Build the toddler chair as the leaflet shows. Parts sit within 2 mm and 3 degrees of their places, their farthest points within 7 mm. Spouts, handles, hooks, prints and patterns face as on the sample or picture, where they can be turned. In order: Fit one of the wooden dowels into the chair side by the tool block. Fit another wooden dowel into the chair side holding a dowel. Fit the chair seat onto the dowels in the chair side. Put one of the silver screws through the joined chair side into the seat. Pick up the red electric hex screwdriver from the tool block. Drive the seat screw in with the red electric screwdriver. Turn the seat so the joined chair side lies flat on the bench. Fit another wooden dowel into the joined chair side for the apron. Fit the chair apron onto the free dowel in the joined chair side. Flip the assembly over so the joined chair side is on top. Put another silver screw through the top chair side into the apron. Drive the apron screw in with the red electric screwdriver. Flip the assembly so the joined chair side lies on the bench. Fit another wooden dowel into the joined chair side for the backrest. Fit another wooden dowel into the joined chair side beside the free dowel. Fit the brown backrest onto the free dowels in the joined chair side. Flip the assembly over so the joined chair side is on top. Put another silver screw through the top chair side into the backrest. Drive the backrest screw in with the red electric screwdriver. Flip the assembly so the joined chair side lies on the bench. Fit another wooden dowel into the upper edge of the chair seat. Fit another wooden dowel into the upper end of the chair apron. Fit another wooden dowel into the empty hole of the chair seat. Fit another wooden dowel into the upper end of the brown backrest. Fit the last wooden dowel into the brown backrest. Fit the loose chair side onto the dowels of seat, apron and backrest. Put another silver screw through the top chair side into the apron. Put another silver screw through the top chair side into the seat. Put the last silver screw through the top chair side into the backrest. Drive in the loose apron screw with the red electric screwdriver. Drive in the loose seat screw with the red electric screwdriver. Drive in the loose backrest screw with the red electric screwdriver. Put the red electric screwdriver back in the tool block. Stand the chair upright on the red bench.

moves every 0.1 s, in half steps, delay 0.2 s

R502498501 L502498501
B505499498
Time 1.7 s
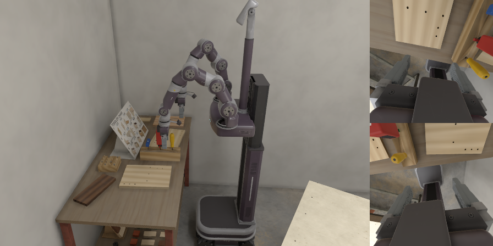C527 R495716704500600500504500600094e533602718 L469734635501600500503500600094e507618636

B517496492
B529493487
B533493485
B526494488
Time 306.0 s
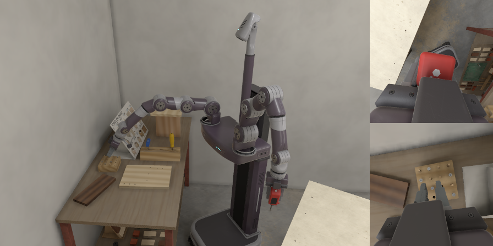C527 R377762648450586503505500600021e462673657 L606739518500600500403500524046e594620549

R499530497498498499500
R501534498
R502534501
R500530500
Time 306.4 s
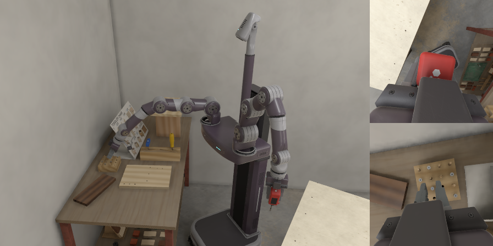C527 R376767648450587502504500600021e462678657 L606739518500600500403500524046e594620549

R500522500
R502514501
R502506501
R502502501
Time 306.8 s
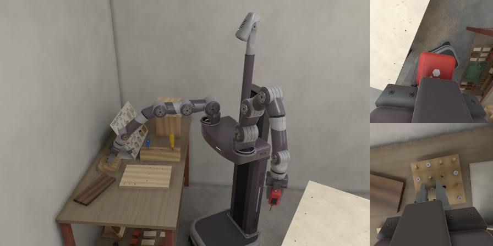C527 R376774647450587502504500600021e461685657 L606739518500600500403500524046e594620549

hold
hold
hold
R501498503500500500479
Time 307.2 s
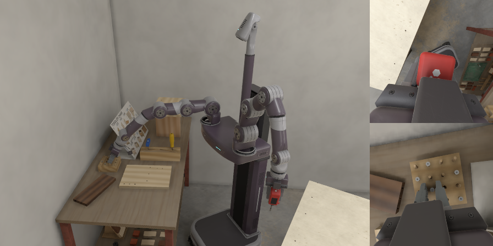C527 R376775647450587502504500600021e461686657 L606739518500600500403500524046e594620549

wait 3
R502498501
hold
hold
R502492501
R502484501
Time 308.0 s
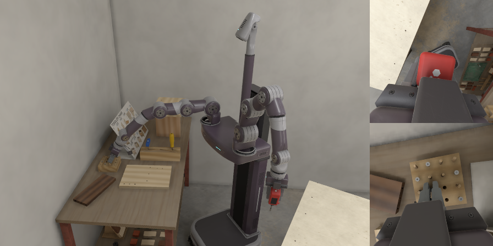C527 R376775647450587502504500600008e461686657 L606739518500600500403500524046e594620549

R502474501
R501462503
R501446503
R502434501
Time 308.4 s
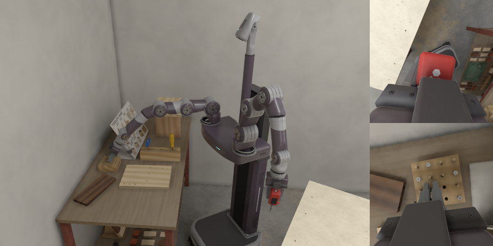C527 R376772647450587502504500600008e461683657 L606739518500600500403500524046e594620549

R502420501
R502406501
R503396502
R504390505
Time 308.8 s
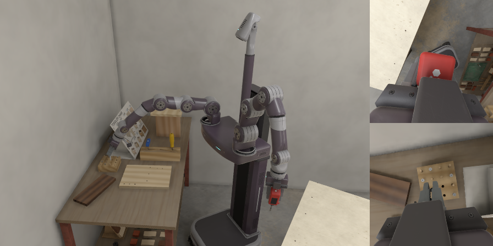C527 R376758647450587502504500600008e462671657 L606739518500600500403500524046e594620549

R506390509
R509392516500502500500
R514396526501504498500
R521398538499506497500
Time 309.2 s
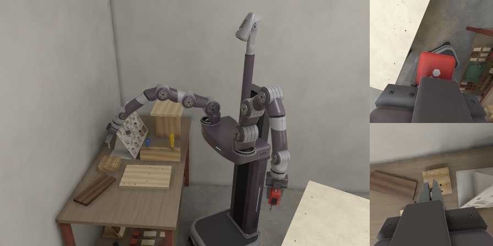C527 R377738648450587502504500600008e467655658 L606739518500600500403500524046e594620549

R527402547498508499500
R532406553500508500500
R535410559501508498500
R537416563501510498500
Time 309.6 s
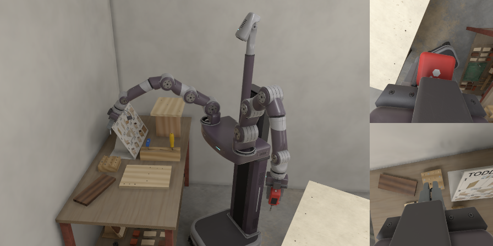C527 R381713655450587503508501600008e474640662 L606739518500600500403500524046e594620549

R542432571501512498500
R545448578501512498500
R551466586498514499500
R555482594498516499500
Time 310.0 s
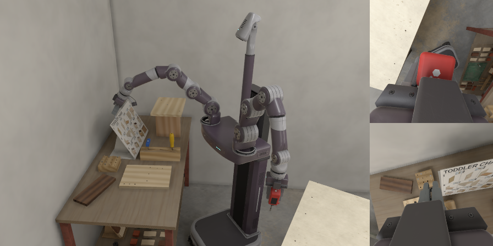C527 R389695668450587508515500599008e484628668 L606739518500600500403500524046e594620549

R556494600501516498500
R558498601501516498500
R559500599501516498500
R559500599501516498500
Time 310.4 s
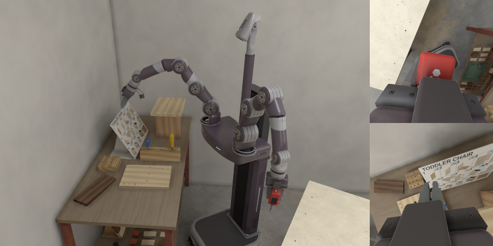C527 R400690688451587512525501597008e494620675 L606739518500600500403500524046e594620549

R558500601501516498500
R560502602501516498500
R560500602500516500500
R559500599500516500500
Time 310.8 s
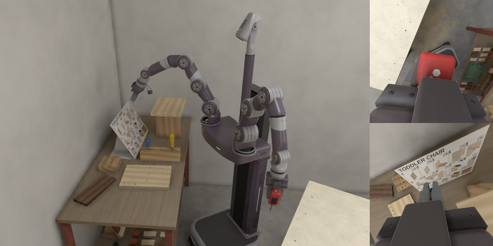C527 R411690706453587517535500594008e502616682 L606739518500600500403500524046e594620549

R559502599501516498500
R558500601501516498500
R560502602501516498500
R559504599501516498500
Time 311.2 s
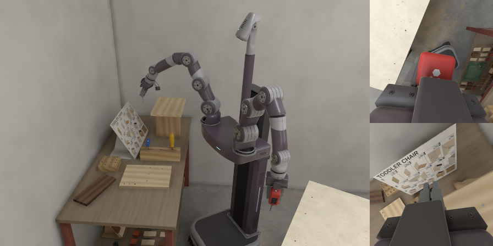C527 R426690730455587523546501589008e508614688 L606739518500600500403500524046e594620549

R559508599500516500500
R557514598502516501500
R557520595503516499500
R555524591501516498500
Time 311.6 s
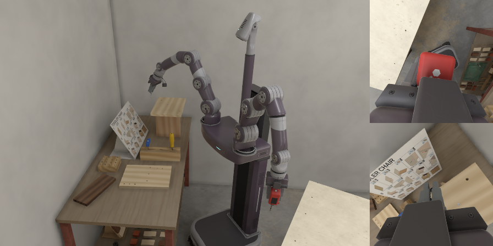C527 R438691751459587527556501583008e511615695 L606739518500600500403500524046e594620549

R546528579501512498500
R536530562501510498500
R524526540
R511520519502504501500
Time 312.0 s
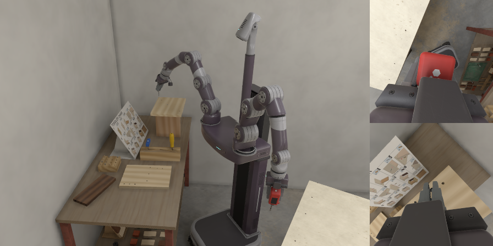C527 R450696770462587531564501577008e512618704 L606739518500600500403500524046e594620549

R504510508
R502502501
hold
hold
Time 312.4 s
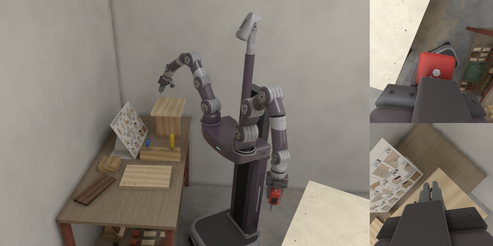C527 R453701776463587533567500574008e512620708 L606739518500600500403500524046e594620549

hold
hold
R499500497
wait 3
R500504500
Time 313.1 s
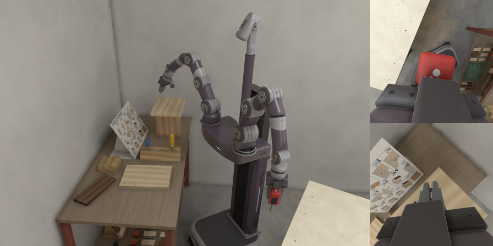C527 R453701776463587533567500574008e512620708 L606739518500600500403500524046e594620549

R499508502
R497516501
R497520501
R499520502
R500518500
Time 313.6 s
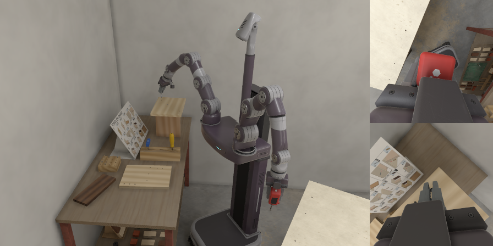C527 R453703776463587533567500574008e511621708 L606739518500600500403500524046e594620549

R500514500
R500510500498500499500
R500506500
R500504500
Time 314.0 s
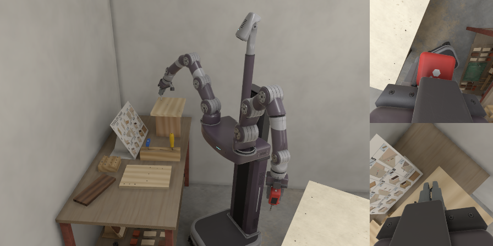C527 R452707776463587533567500574008e510622710 L606739518500600500403500524046e594620549

hold
hold
R499500497
hold
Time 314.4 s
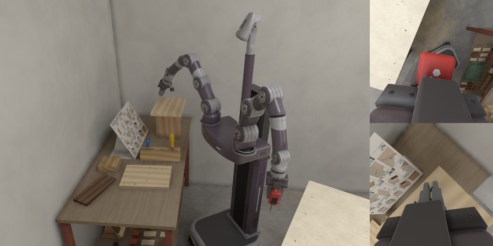C527 R452708776463587533567500574008e510623710 L606739518500600500403500524046e594620549

hold
R500502500
R500504500
R500510500
R498514499
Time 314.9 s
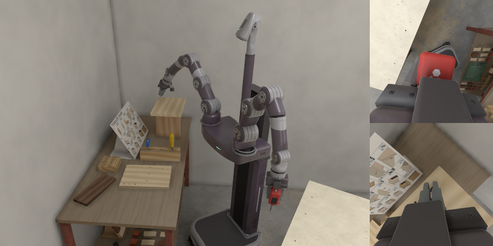C527 R452708776463587533567500574008e510623710 L606739518500600500403500524046e594620549

R497512501
R500510500
R500508500
R500504500
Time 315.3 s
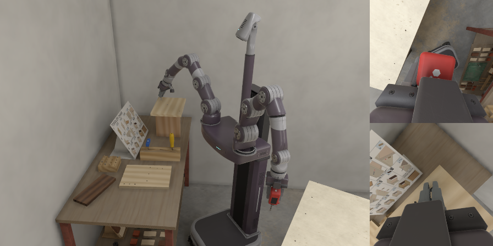C527 R452711776463587533567500574008e509624711 L606739518500600500403500524046e594620549

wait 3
R500502500
hold
R500504500
hold
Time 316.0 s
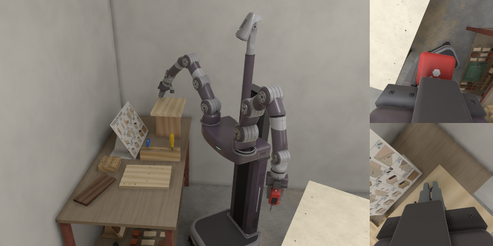C527 R452712776463587533567500574008e509624712 L606739518500600500403500524046e594620549

R498506499
hold
hold
R500506500500500500514
hold
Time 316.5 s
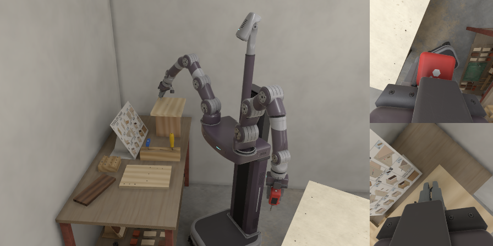C527 R452712776463587533567500574008e509624712 L606739518500600500403500524046e594620549

hold
hold
hold
hold
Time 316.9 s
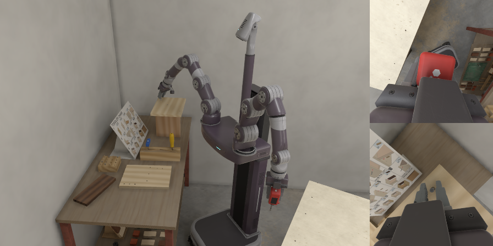C527 R452713776463587533567500574022e509624712 L606738518500600500403500524046e594620549

hold
R498494499
R498486499
R501470498
R503454495498500499500
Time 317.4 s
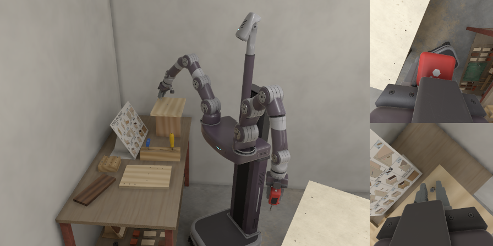C527 R452712776463587533567500574022e509624712 L606739518500600500403500524046e594620549

R506442480498496496500
R507438461497490493500
R513446437495484489500
R519458414494480487500
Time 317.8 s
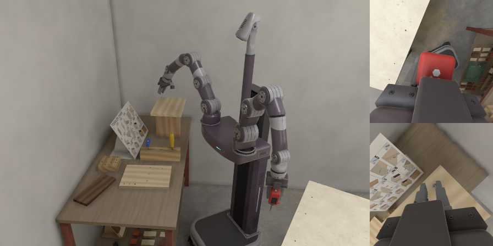C527 R453702773464588532565500576022e511620708 L606738518500600500403500524046e594620549

R523472397494476484500
R524486388492474480500
R526494385492472480500
R527500383492472480500
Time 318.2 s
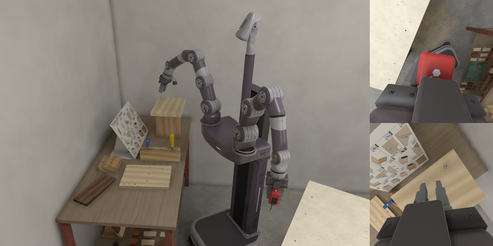C527 R457693754469592523552496585022e517613696 L606739518500600500403500524046e594620549

R528502382490472479500
R527504383490470479500
R527506383490470479500
R528510386489472481500
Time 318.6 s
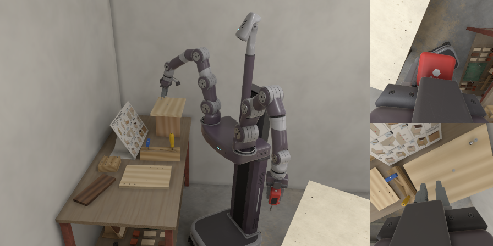C527 R463693729479597513533495594022e523608685 L606739518500600500403500524046e594620549

R525522394491474482500
R523540405492476483500
R519564417493480486500
R515582431492482487500
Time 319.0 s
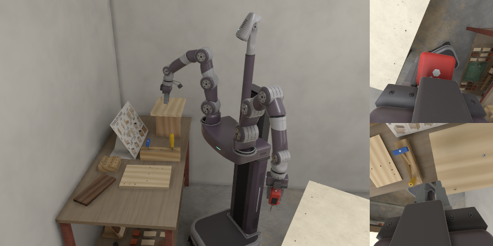C527 R469697705491599505512496599022e528606677 L606739518500600500403500524046e594620549

R511594447494486491500
R508602462496492492500
R506598477496494495500e425524515
R504586491e431526517
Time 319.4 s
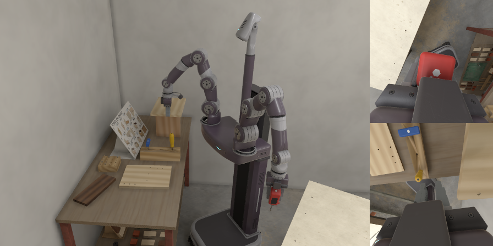C527 R472715691499600501501499600022e521608677 L606739518500600500403500524046e594620549

R502564497e448522513
R501540498e466516508 Le499498502
R502518501
R502506501
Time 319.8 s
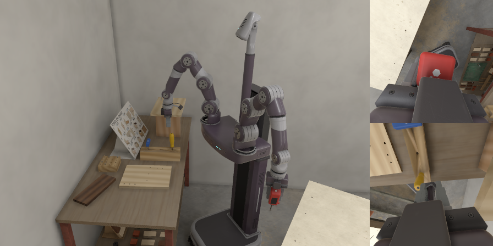C527 R472731689501600500499500600022e507614680 L606739518500600500403500524046e594619548

hold
hold
hold
R499494502 L500492500
R499484502e500486500 L500482500e499484502
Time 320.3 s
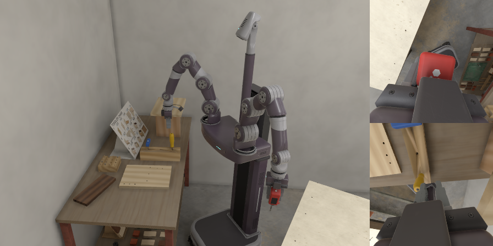C527 R473733689500600499499501600022e504615681 L606739518500600500403500524046e594619548

R500474500e497474501 L501472503e500472500
R502466501e497464501 L501464503e501464498
R502460501e500460500 L499456502e499458502
R499450502e506454499 L500446500e497452508
